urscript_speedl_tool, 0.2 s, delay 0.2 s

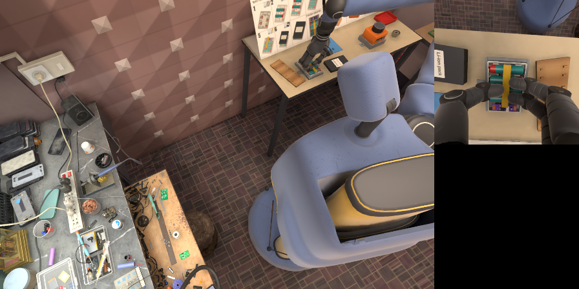R 435 1015 987, -1 100 1, -90 0 -44, 6, tips 0 -16 159, 15 13 160, -15 13 160. Base. Camera 1849, -5 88 47, 100 6 0

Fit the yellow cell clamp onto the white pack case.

speedl(in_tool([0.000, -0.001, 0.009, 0.00, 0.00, 0.00]), a=5)
rq_move(255)
set_thumb([0.000, 0.000, 0.000])
set_index([0.000, 0.000, 0.000])
set_middle([0.000, 0.000, 0.000])
set_base([0.000, 0.000, 0.00])
